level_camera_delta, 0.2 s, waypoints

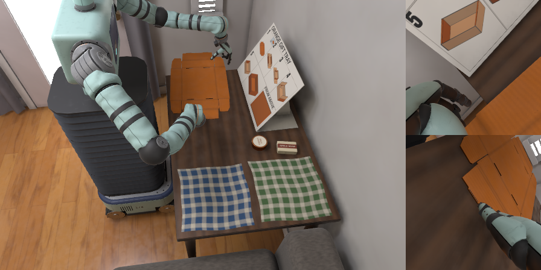R -12 1047 812, 23 95 -21, 5 20 98, 25, tips 46 87 62, 22 121 81, 5 129 86. L 83 1011 1255, -41 91 -5, -90 -42 -11, 59, tips 13 10 103, 13 -88 104, 5 -36 62. Base. Camera 1063, -1 79 61, 100 1 0

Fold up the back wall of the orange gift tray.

R499493513500500500501t500500500i500500500m498500499 L503501501499501501498t500499501i500501501m500500500 B500500500
